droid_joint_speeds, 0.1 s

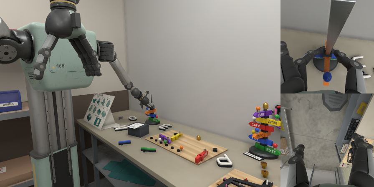R joints -37 142 61 118 -77 38 74, 443 -195 486, 0 0 -100, 0 100 0, 126, tips 0 -75 145, 23 74 147, 0 74 147, -23 74 147. L joints 82 135 -146 88 13 -18 -151, -54 848 144, 15 73 -67, 98 -20 0, 36, tips 0 27 145, 23 -102 129, 0 -26 147, -23 -100 131. Torso joints 935. Base. Camera 880 -448 485, -63 77 -13, 78 63 -4

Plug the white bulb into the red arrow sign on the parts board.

[-0.03, -0.01, -0.01, 0.02, 0.02, -0.04, 0.02, 0.00, 0.000, 0.000, 0.000, 0.000, 0.000, 0.000, 0.000, 0.000, 0.000, 0.000, 0.000, 0.000, -0.65, 0.02, 0.07, 0.55, 0.32, -0.21, 0.21, 0.71, 0.000, 0.000, 0.000, 0.000, 0.000, 0.000, 0.000, 0.000, 0.000, 0.000, 0.000, 0.000, 0.016, 0.000, 0.000, 0.00]
